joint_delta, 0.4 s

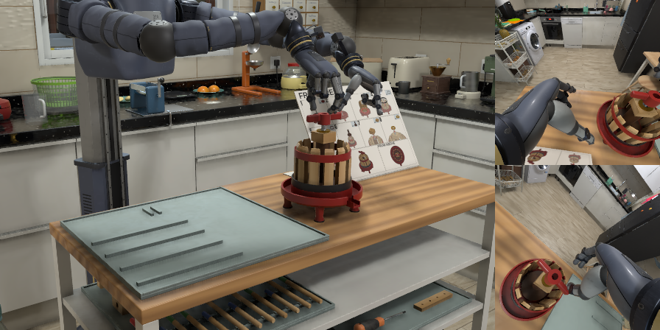R joints 80 14 -73 66 42 -82 63, 709 -79 274, 0 -1 -100, 97 -24 0, 41, tips 15 19 124, 23 75 125, 7 75 125, -10 40 66, -21 39 59. L joints 76 35 -82 65 89 -37 37, 728 136 237, 0 -57 -82, -100 0 0, 70, tips 15 12 123, 15 -103 125, 6 -44 74, -10 -40 66, -21 -39 59. Torso joints 881. Base. Camera 1230 -1312 499, -49 83 -27, 86 51 0

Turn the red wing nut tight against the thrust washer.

R497508504506505509489499t500502500i500497500m500497500l501499499 L501499499501497500504501t500500500i500497499m500500500r500500499l499500499 B500500500
